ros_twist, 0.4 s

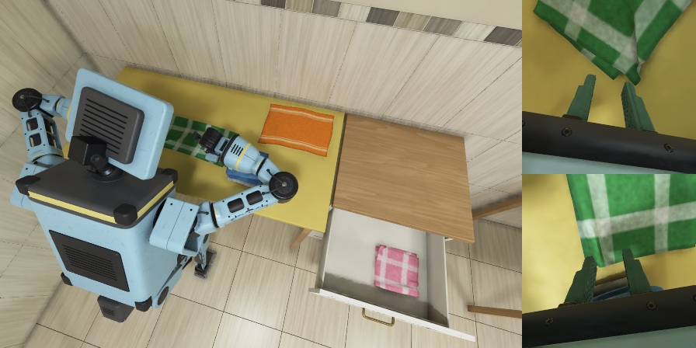R 426 -202 883, 24 13 -96, 97 -2 24, 34. L 429 159 880, 39 -1 -92, -87 -32 -37, 34. Base. Camera -25 -536 1787, 41 12 -90, 28 -96 -1

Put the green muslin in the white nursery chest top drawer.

right_twist: {linear: {x: -0.010, y: 0.000, z: 0.045}, angular: {x: 0.00, y: 0.00, z: 0.00}}
right_gripper: {position: 0.034}
left_twist: {linear: {x: -0.005, y: 0.001, z: 0.071}, angular: {x: 0.07, y: 0.36, z: -0.18}}
left_gripper: {position: 0.034}
cmd_vel: {linear: {x: 0.000, y: 0.000}, angular: {z: 0.000}}
